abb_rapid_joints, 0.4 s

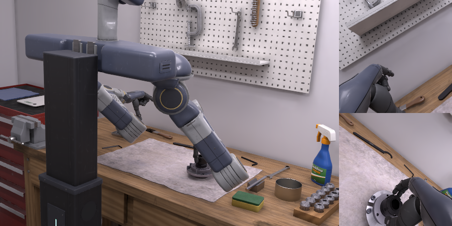R joints 51 39 -90 118 12 -89 53, 436 -115 80, 0 1 -100, 100 -1 0, 54, tips 15 12 124, 23 81 125, 6 81 125, -10 40 66, -21 39 60. L joints -24 46 80 94 26 -79 -70, 601 299 162, 58 -22 -78, -79 10 -61, 69, tips 15 10 123, 15 -104 124, 6 -43 75, -10 -41 67, -21 -39 59. Torso joints 678. Base. Camera -932 -956 677, 78 57 -26, 60 -80 4
T_ROB_R: MoveAbsJ [50.9,39.3,-90.2,117.8,12.1,-88.9,53.1], vmax, fine, tool0;
T_ROB_R: g_MoveTo 53.7;
T_ROB_R: Set_thumb [15.4,12.2,124.3];
T_ROB_R: Set_index [23.4,80.9,125.0];
T_ROB_R: Set_middle [6.5,80.9,124.8];
T_ROB_R: Set_ring [-9.8,39.8,65.7];
T_ROB_R: Set_little [-21.0,38.7,59.6];
T_ROB_L: MoveAbsJ [-23.9,46.0,79.9,94.0,26.5,-79.3,-69.6], vmax, fine, tool0;
T_ROB_L: g_MoveTo 68.6;
T_ROB_L: Set_thumb [14.8,10.0,123.5];
T_ROB_L: Set_index [14.9,-103.8,124.3];
T_ROB_L: Set_middle [6.3,-43.4,74.5];
T_ROB_L: Set_ring [-9.7,-40.5,66.6];
T_ROB_L: Set_little [-21.4,-38.9,59.4];
Set_torso [678.3];
Set_base [0.0,0.0,0.0];

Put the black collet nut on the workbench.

T_ROB_R: MoveAbsJ [40.5,36.4,-85.1,115.3,2.8,-101.6,67.1], vmax, fine, tool0;
T_ROB_R: g_MoveTo 44.1;
T_ROB_R: Set_thumb [15.4,13.9,124.3];
T_ROB_R: Set_index [23.4,73.2,125.0];
T_ROB_R: Set_middle [6.5,74.0,124.8];
T_ROB_R: Set_ring [-9.9,39.7,65.6];
T_ROB_R: Set_little [-20.6,38.8,59.7];
T_ROB_L: MoveAbsJ [-24.2,46.0,80.0,94.4,26.5,-79.4,-69.5], vmax, fine, tool0;
T_ROB_L: g_MoveTo 68.8;
T_ROB_L: Set_thumb [14.7,10.0,123.5];
T_ROB_L: Set_index [14.8,-104.0,124.6];
T_ROB_L: Set_middle [6.3,-43.4,74.4];
T_ROB_L: Set_little [-21.2,-38.9,59.4];
